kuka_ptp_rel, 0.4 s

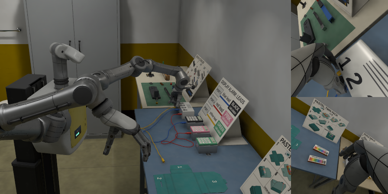R joints 70 120 -47 109 -69 71 -164, 442 -448 378, 0 0 -100, 100 0 0, 104, tips 9 -10 133, 25 112 135, 6 113 135, -11 113 131. L joints 75 79 -111 38 -75 75 -104, 537 752 30, -10 -29 -95, 28 -92 25, 11, tips 17 -33 122, 18 -70 124, 7 -48 75, -11 -43 69. Torso joints 678. Base. Camera 619 -1275 886, -13 92 -36, 99 15 1

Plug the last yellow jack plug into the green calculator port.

R: PTP_REL {A1 0.01, A2 0.07, A3 -0.03, A4 0.04, A5 0.04, A6 -0.04, A7 -0.03}
L: PTP_REL {A1 2.15, A2 2.35, A3 -3.38, A4 4.91, A5 0.58, A6 -1.55, A7 2.10}
L: GRIP(9.7)
L: SET_middle({middle_x 0.8, middle_y 0.9, middle_z 1.3})
